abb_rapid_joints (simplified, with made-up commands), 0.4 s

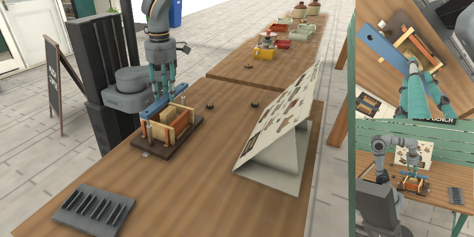R joints -42 99 -3 109 -25 87 9, 322 -108 162, 1 -1 -100, -100 0 -1, 43. Torso joints 672. Base. Camera 745 -683 546, -45 69 -56, 85 52 -4
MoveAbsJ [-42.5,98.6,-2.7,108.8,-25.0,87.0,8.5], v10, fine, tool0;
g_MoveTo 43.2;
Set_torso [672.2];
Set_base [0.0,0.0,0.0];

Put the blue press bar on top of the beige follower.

MoveAbsJ [-42.9,98.9,-2.2,110.7,-23.8,83.9,9.7], v30, fine, tool0;
g_MoveTo 33.5;
